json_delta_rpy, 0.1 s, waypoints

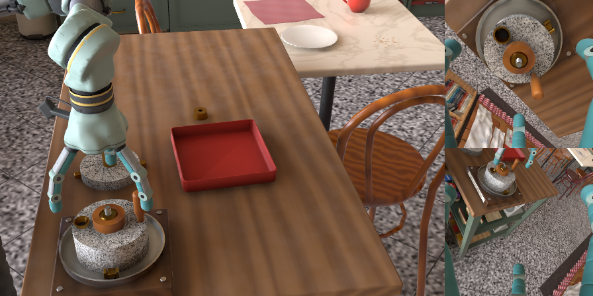R 382 -359 1126, 49 78 -39, 85 -52 1, 142, tips 0 -82 147, 71 41 147, -71 41 147. L 511 -38 1022, 0 0 -100, -17 98 0, 138, tips 0 77 147, 66 -39 146, -67 -38 146. Base. Camera 789 -715 1589, -11 81 -57, 99 14 0

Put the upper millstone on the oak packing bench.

{"right": {"position": {"x": 0.0, "y": -0.5, "z": -0.2}, "rotation": {"roll": -0.1, "pitch": -0.1, "yaw": 0.0}}, "left": {"position": {"x": -0.2, "y": -0.2, "z": -69.7}, "grip": 0.98, "thumb": {"thumb_x": 0.0, "thumb_y": -0.1, "thumb_z": 0.0}, "index": {"index_x": 0.4, "index_y": -0.1, "index_z": -0.1}, "middle": {"middle_x": -0.4, "middle_y": -0.1, "middle_z": -0.1}}, "base": {"forward": 0.0, "left": 0.0, "turn_left": 0.1}}
